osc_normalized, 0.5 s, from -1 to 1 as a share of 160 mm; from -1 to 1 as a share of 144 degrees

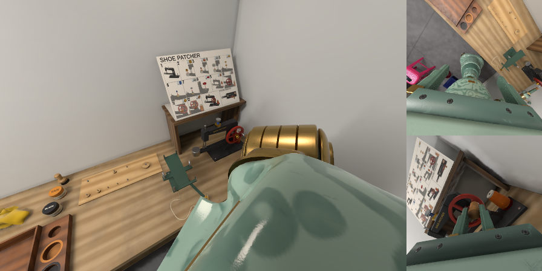R 132 -696 913, 85 -52 0, -37 -60 -71, 24. L 410 38 1367, 0 0 -100, 0 -100 0, 110. Base. Head -60 42. Camera 86 -73 1450, 37 -64 -67, -87 -50 0

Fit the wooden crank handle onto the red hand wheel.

[0.065, -0.006, -0.019, 0.000, 0.000, 0.004, 0.75, 0.000, 0.000, 0.000, 0.000, 0.000, 0.000, -1.00, 0.000, 0.000, 0.000, 0.000, 0.000]
